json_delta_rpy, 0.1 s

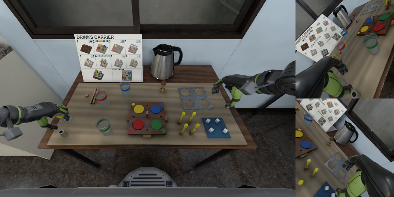R 389 -297 218, 1 0 -100, 97 25 1, 60, tips 15 9 124, 24 84 125, 6 84 125, -10 41 66, -22 39 59. L 330 378 126, 1 0 -100, -87 50 -1, 35, tips 16 -22 125, 24 -72 125, 7 -72 125, -9 -40 66, -21 -39 60. Base. Head 0 52. Camera 95 0 586, 62 0 -78, 0 -100 0

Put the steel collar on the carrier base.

{"left": {"position": {"x": -3.0, "y": 10.0, "z": -8.3}, "grip": 0.36}}
